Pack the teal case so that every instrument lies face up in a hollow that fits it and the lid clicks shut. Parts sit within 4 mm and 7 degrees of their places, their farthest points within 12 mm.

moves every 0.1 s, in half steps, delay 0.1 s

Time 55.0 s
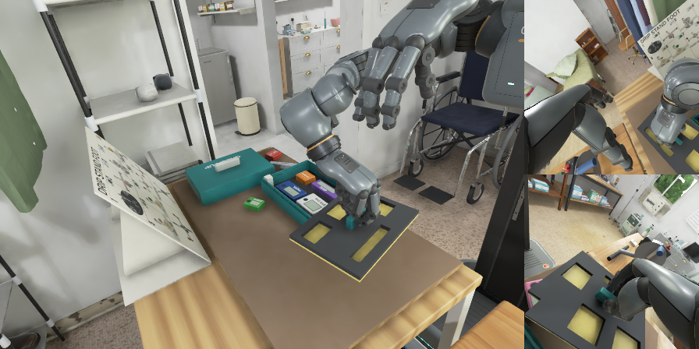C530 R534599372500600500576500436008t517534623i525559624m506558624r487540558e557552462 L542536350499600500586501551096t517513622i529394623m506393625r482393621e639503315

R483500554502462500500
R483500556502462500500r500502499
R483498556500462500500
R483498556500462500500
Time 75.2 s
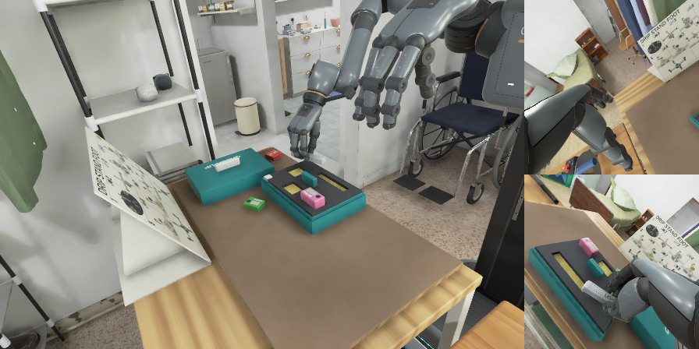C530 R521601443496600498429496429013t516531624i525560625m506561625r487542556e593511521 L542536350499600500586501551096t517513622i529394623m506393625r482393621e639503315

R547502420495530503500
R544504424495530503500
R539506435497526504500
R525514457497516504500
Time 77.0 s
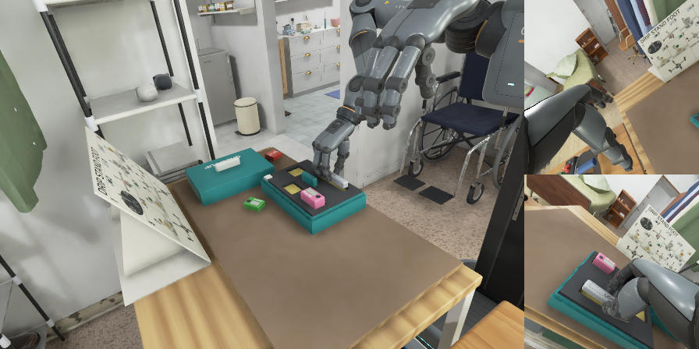C530 R533606423493600497412493454013t517531624i525560625m506561624r486543556e581522516 L543536350499600500586501551096t517513622i529394623m506393625r482393621e639503315

hold
hold
R500500500
hold
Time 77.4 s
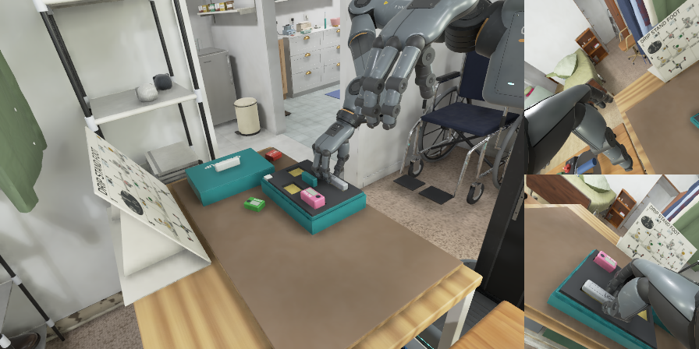C530 R533608423493600497412492454013t517531624i525560625m506561624r486543556e580522515 L543536350499600500586501551096t517513622i529394623m506393625r482393621e639503315

Rt502513497i499492498m500495498
R502502500t501504499i500497499m500498499
Rt500499500i500501500m500501500
Ri500501500m500501500
R502500500t500498500i500502500m500502500
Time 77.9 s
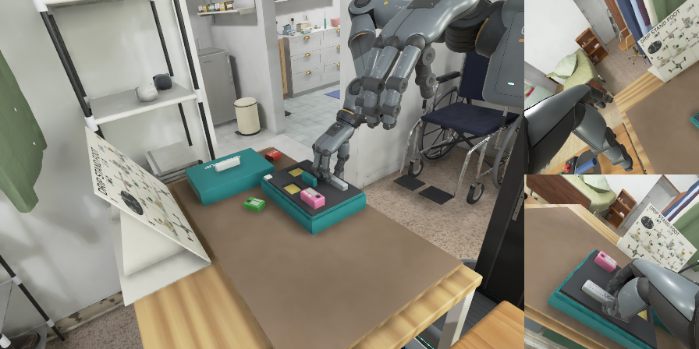C530 R533608423493600497412492454015t517531624i525561626m506562625r486543556e580522515 L543536350499600500586501551096t517513622i529394623m506393625r482393621e639503315

R502488500t500497500i500502500m500502500
R502476500t500495500i501505499m500504499r500499502
R500480500m500503500r500499505
Rt500499500i500503499r500497506
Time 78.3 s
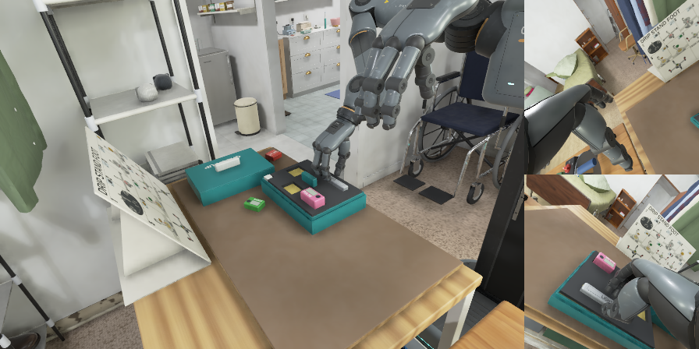C530 R533605423493600497412492454022t517527624i525565625m506566624r487542557e581520516 L542536350499600500586501551096t517513622i529394623m506393625r482393621e639503315

Rr500498506
Rr500499505
R500498502t500498500i500502500m500503500r500500504
R497488508500504500500t500492500i501508500m500508500
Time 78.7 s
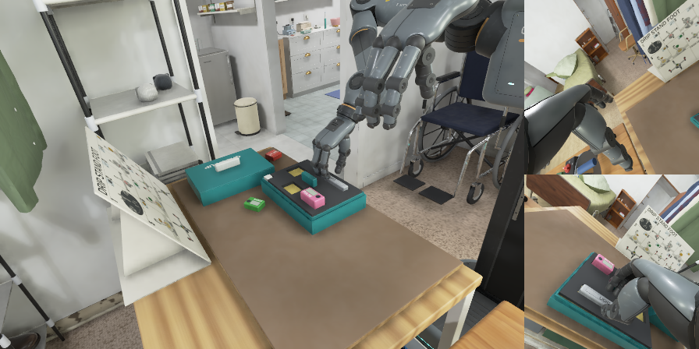C530 R533605423493600497412492454024t517526624i525567624m506567625r487540564e581520516 L542536350499600500586501551096t517513622i529394623m506393625r482393621e639503315

R494476515500510500500t500487500i501513500m500513500
R480476537500522500500t500483500i502516500m500517500
R466480561500534500500t500487500i501513500
R458486576500542498500
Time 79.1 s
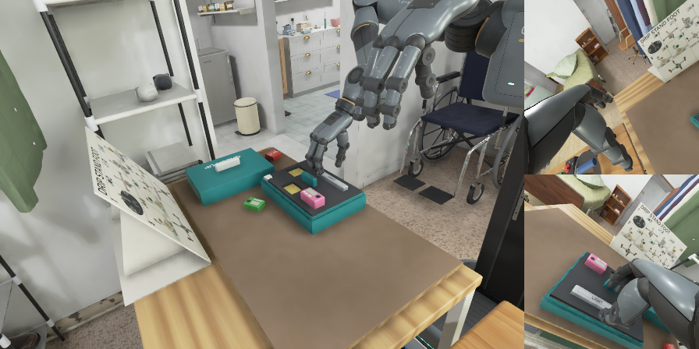C530 R530600429493600498407492465054t517512624i527582625m506582625r487540566e585516518 L543536350499600500586501551096t517513622i529394623m506393625r482393621e639503315

R454492584500548498500
R452498586500550498500
R452498588500550498500
R452498588500550498500
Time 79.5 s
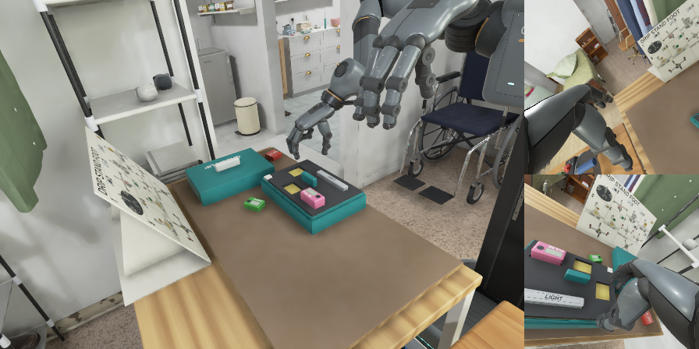C530 R521599445494600499400494495063t517507624i527587625m506587625r487540566e589514520 L543536350499600500586501551096t517513622i529394623m506393625r482393621e639503315

R452498588500550498500
R452498588500550498500
R452500588500548498500
R452504586500548498500
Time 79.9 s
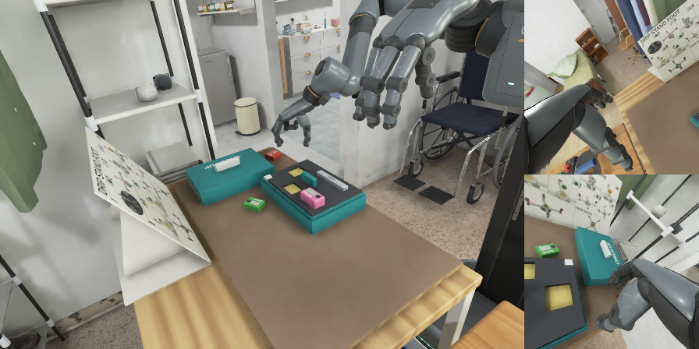C530 R511598465496600501406496533064t517507624i527587625m506587625r487540566e590513520 L543536350499600500586501551096t517513622i529394623m506393625r482393621e639503315

R454508584500546498500
R458516576500542498500
R461526567498538498500
R469540554500530500500
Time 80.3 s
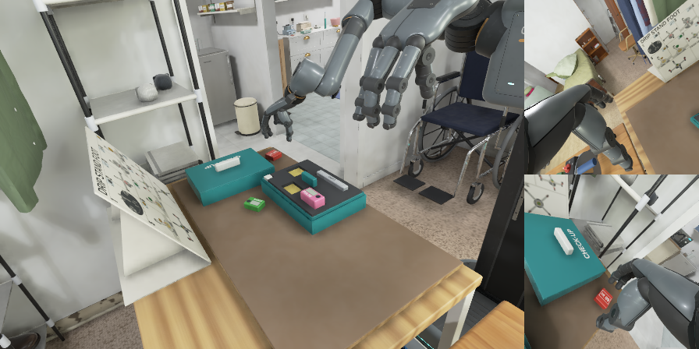C530 R501600483498600501422498563064t517507624i527587625m506587625r487540566e587515519 L543536350499600500586501551096t517513622i529394623m506393625r482393621e639503315

R480548537500522500500
R491544519
R497534508
R500518502502500502500
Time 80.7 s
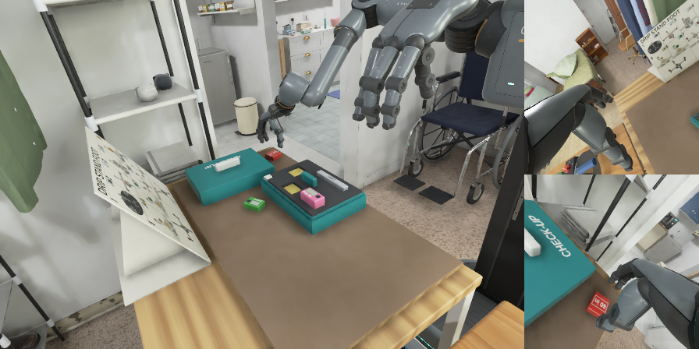C530 R496611492499600500434499575064t517507624i527587625m506587625r487540566e582521517 L542536350499600500586501551096t517513622i529394623m506393625r482393621e639503315

hold
R500500498500500500500
hold
hold
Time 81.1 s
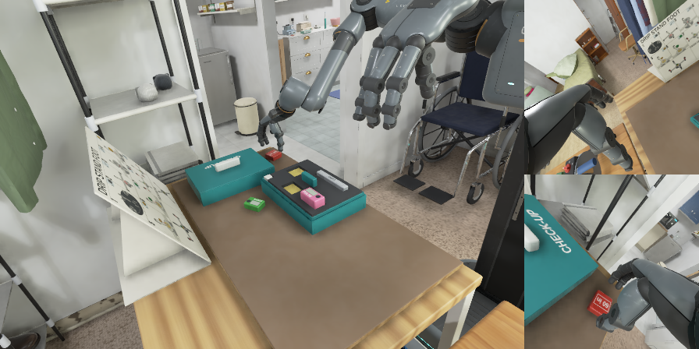C530 R496612492499600501434499575064t517507624i527587625m506587625r487540566e581521516 L543536350499600500586501551096t517513622i529394623m506393625r482393621e639503315

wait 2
R502508500t500505500i499495500m500495500
R500518500500500498500e491502493
R500528500i499495500m500495500
R498528498t500504500i500495500m500495500
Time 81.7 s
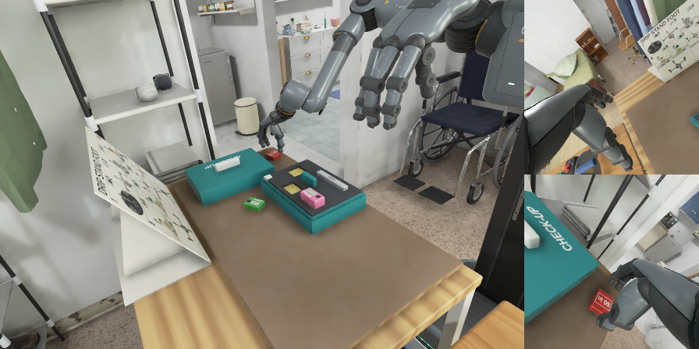C530 R496615492499600501434499575056t517511624i527583625m506582625r487540566e580522515 L543536350499600500586501551096t517513622i529394623m506393625r482393621e639503315

R502526500t500504500i500495500m500495500
R500518500i500495500m500495500
R502510502t500504500i500495500m500495500
Rt500504500i500495500m500494500
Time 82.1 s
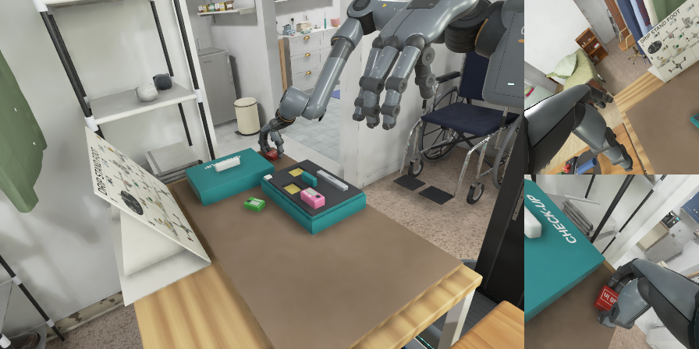C530 R496620491500600501434499575046t517514624i526577625m506577625r487540566e578524514 L543536350499600500586501551096t517513622i529394623m506393625r482393621e639503315

R500500500t500504500i500495500m500495500
Rt500499500i500498500m500499500
Rt501506499i500498500m500498499
Rt501513498i500496499m500495498r500500497
